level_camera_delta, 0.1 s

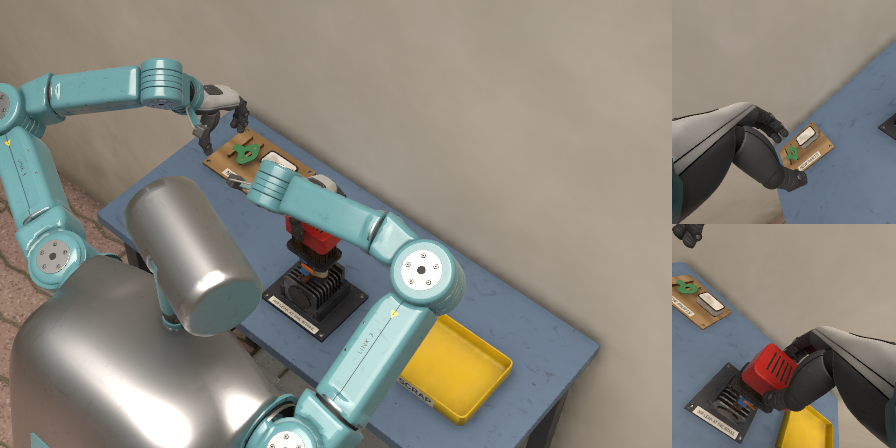R -22 1465 1174, -1 100 0, 66 1 75, 50, tips 15 15 125, 22 79 125, 4 80 126. L -183 1445 1354, 0 100 0, -66 0 -75, 60, tips 15 -10 124, 21 -84 126, 4 -84 125. Base. Camera 1680, 1 78 63, 100 -1 0

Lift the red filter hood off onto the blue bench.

R504497501500497500485t503537490i499476495m500486497 L500500500500500500501t501500500i500500500m500500500 B500500500
